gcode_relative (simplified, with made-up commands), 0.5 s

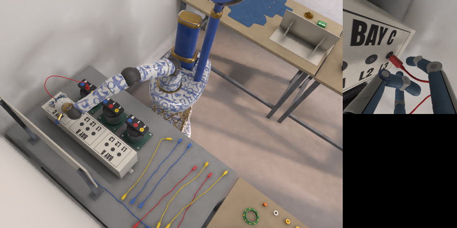R 527 -484 179, -25 -78 -58, -18 -55 82, 34, tips 0 28 102, 20 11 146, -20 11 146. Base. Camera 1003 319 1488, -47 -13 -87, -42 91 8

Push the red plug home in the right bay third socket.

G91 G1 X0.0 Y-0.5 Z0.6 A1.3 B-0.4 C-0.1 S26.1
M100 (index) -9.1 -4.8 -1.2
M100 (middle) 7.9 -4.0 0.0
